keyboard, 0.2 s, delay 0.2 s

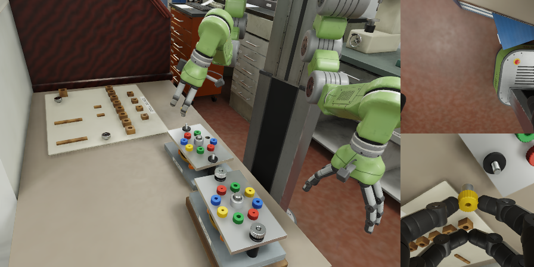R -39 384 768, -36 93 4, -10 0 -99, 16, tips 18 -15 147, 18 17 147, -18 7 144, -18 -7 144. L 351 447 449, 0 100 0, -64 0 77, 126, tips 18 74 147, 18 -74 147, -18 -74 147, -18 74 147. Base. Camera 520, 4 53 84, 100 -7 0

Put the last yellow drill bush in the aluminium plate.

R> d26 f5 s24 e2 x15 thumb 0 -1 1 middle 0 1 0 ring 0 -1 0
